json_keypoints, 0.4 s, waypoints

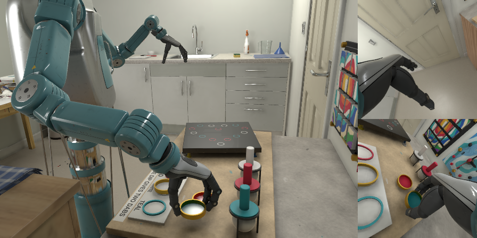R 328 -612 60, 0 -1 -100, 99 17 0, 51, tips 15 12 125, 21 78 125, 4 78 125. L 454 337 268, 0 0 -100, -100 0 0, 96, tips 15 12 123, 21 -106 124, 4 -106 125. Base. Camera 223 -1107 432, 16 94 -32, 98 -18 -4
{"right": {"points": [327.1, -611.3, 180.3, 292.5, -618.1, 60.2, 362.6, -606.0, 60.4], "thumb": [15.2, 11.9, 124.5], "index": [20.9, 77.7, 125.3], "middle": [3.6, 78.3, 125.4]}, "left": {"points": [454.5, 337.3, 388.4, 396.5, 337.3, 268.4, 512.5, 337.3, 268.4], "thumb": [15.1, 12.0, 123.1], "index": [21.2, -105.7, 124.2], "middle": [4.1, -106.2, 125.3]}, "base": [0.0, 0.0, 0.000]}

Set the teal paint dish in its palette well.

{"right": {"points": [266.5, -566.3, 187.2, 238.7, -570.9, 67.1, 294.5, -561.3, 67.2], "thumb": [16.2, 25.8, 123.3], "index": [20.4, 68.4, 124.2], "middle": [3.8, 73.9, 124.6]}, "left": {"points": [454.1, 337.4, 388.5, 396.1, 337.4, 268.5, 512.1, 337.4, 268.5]}, "base": [0.0, 0.3, 0.000]}
